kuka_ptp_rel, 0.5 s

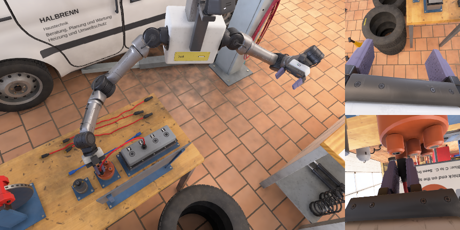R joints 42 49 -25 59 81 -59 -44, 657 -527 150, 62 32 -72, -46 89 0, 16. L joints 18 65 29 117 114 -91 140, 388 412 476, 45 -71 -55, -89 -36 -27, 94. Torso joints 358. Camera 1040 -337 1263, -52 16 -84, 12 99 11

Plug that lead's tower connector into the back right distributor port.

R: PTP_REL {A1 0.27, A2 -0.12, A3 -0.05, A4 -0.27, A5 -0.05, A6 -0.07, A7 -0.11}
R: GRIP(31.0)
L: PTP_REL {A1 0.08, A2 0.04, A3 -0.15, A4 -0.06, A5 -0.02, A6 0.09, A7 -0.06}
